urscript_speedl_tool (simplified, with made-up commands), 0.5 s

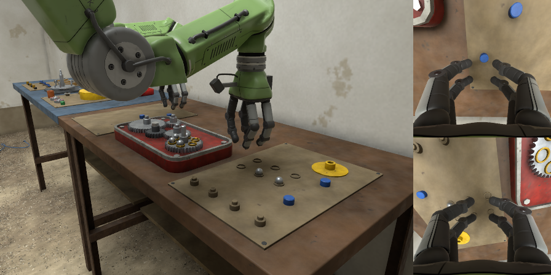R 89 223 643, -1 100 1, -45 -1 89, 25, tips 18 -21 147, 18 20 147, -18 21 146, -18 -20 147. L -124 250 1114, 0 100 0, -62 0 78, 36, tips 19 26 147, 18 -26 146, -18 -26 147, -18 25 147. Base. Camera 1082, 0 32 95, 100 1 0

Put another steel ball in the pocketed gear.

right: speedl(in_tool([-0.066, -0.160, 0.046, 0.00, 0.01, 0.23]), a=5)
right: rq_move(205)
right: set_thumb([0.000, 0.000, 0.000])
right: set_index([0.000, 0.000, 0.000])
right: set_middle([0.000, 0.000, 0.000])
right: set_ring([0.000, 0.000, 0.000])
left: speedl(in_tool([0.000, -0.001, 0.000, 0.00, 0.00, 0.00]), a=5)
left: rq_move(182)
left: set_thumb([0.000, 0.000, 0.000])
left: set_index([0.000, 0.000, 0.000])
left: set_middle([0.000, 0.000, 0.000])
left: set_ring([0.000, 0.000, 0.000])
set_base([0.000, 0.000, 0.000])
